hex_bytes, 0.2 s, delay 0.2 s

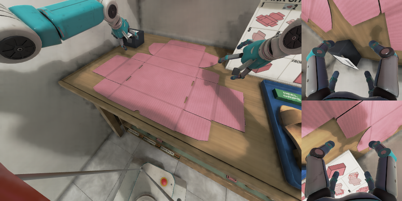R 346 220 372, 12 71 70, 12 -71 70, 105, tips 0 -60 123, 59 0 123, 0 59 123, -59 0 123. L -136 221 632, 13 71 70, -13 71 -70, 105, tips 0 59 123, 59 0 123, 0 -59 123, -59 0 123. Base. Head 22 51. Camera 307, 0 78 63, 100 0 0

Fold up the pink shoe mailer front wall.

80279E85980080080029F8008008008008008008008008008008008007FF86285C800800800293800800800800800800800800800800800800800800800800800
